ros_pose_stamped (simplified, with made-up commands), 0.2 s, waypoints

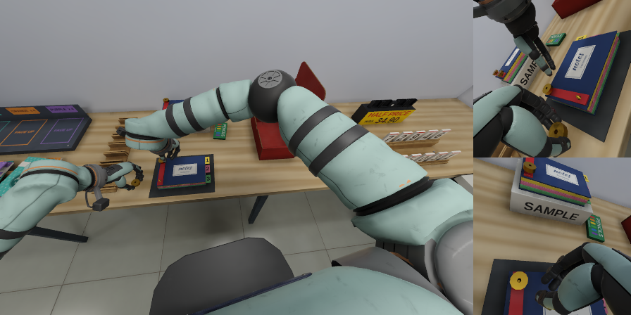R 497 120 81, -6 36 -93, 70 -65 -30, 9, tips 13 28 104, 18 50 105, 3 51 105. L 426 219 78, -1 0 -100, -83 56 1, 19, tips 12 -23 104, 17 -54 105, 4 -55 105. Base. Camera 140 -18 545, 54 -17 -82, -25 -97 4
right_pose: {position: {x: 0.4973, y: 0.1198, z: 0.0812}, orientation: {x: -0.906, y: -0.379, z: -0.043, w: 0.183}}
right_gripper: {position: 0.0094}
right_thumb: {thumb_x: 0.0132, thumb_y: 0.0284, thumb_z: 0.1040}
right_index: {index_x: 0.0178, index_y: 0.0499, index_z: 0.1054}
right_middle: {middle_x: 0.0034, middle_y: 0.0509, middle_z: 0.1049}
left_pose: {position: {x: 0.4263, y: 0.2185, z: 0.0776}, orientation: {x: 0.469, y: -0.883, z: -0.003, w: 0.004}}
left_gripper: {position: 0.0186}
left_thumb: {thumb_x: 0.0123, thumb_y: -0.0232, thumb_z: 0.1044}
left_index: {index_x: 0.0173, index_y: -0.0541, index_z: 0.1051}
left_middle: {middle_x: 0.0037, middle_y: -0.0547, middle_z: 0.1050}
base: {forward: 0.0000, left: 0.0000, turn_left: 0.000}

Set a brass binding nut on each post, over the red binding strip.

right_pose: {position: {x: 0.4931, y: 0.1128, z: 0.0801}, orientation: {x: -0.924, y: -0.309, z: -0.049, w: 0.221}}
right_gripper: {position: 0.0056}
right_thumb: {thumb_x: 0.0132, thumb_y: 0.0314, thumb_z: 0.1030}
right_index: {index_x: 0.0178, index_y: 0.0459, index_z: 0.1044}
right_middle: {middle_x: 0.0034, middle_y: 0.0483, middle_z: 0.1054}
left_pose: {position: {x: 0.4343, y: 0.1865, z: 0.0759}, orientation: {x: 0.533, y: -0.846, z: 0.000, w: 0.001}}
left_gripper: {position: 0.0041}
left_thumb: {thumb_x: 0.0129, thumb_y: -0.0340, thumb_z: 0.1016}
left_index: {index_x: 0.0170, index_y: -0.0484, index_z: 0.1042}
left_middle: {middle_x: 0.0034, middle_y: -0.0507, middle_z: 0.1042}
base: {forward: 0.0001, left: -0.0002, turn_left: 0.000}
